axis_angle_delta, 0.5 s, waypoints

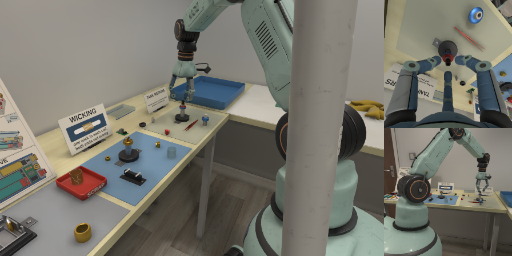R 504 -185 95, -1 1 -100, -35 94 1, 33, tips 0 -24 147, 21 12 147, -21 12 146. Base. Camera -125 475 407, 59 -68 -44, -73 -68 6

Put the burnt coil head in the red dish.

position: 0.0 0.0 -1.0; rotation: -0.86 -0.52 -0.01 0.3; gripper: 2.7; thumb: 0.0 0.6 0.0; index: -0.5 -0.3 0.0; middle: 0.4 -0.2 0.0
base: 0.0 0.0 0.0
